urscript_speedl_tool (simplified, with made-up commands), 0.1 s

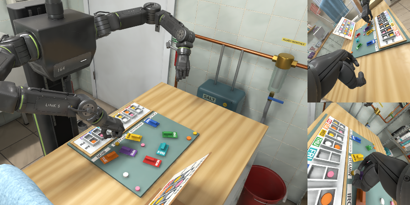R -118 651 702, -1 100 -1, 92 1 40, 6, tips 14 26 90, 15 51 92, 6 37 57, -8 34 51, -18 34 46. L 143 567 1023, 0 100 0, 12 0 99, 10, tips 15 -24 91, 15 -55 92, 5 -36 62, -8 -34 55, -18 -33 50. Base. Camera 699, 3 57 82, 100 -5 0

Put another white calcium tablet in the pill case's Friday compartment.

right: speedl(in_tool([0.167, 0.008, 0.001, 0.00, 0.00, 0.00]), a=5)
right: rq_move(247)
right: set_thumb([0.000, 0.000, 0.000])
right: set_index([0.000, 0.000, 0.000])
right: set_middle([0.000, 0.000, 0.000])
right: set_ring([0.000, 0.000, 0.000])
right: set_little([0.000, 0.000, 0.000])
left: speedl(in_tool([0.000, 0.004, 0.000, 0.00, 0.00, 0.00]), a=5)
left: rq_move(225)
left: set_thumb([0.000, 0.000, 0.000])
left: set_index([0.000, 0.000, 0.000])
left: set_middle([0.000, 0.000, 0.000])
left: set_ring([0.000, 0.000, 0.000])
left: set_little([0.000, 0.000, 0.000])
set_base([0.000, 0.000, 0.00])
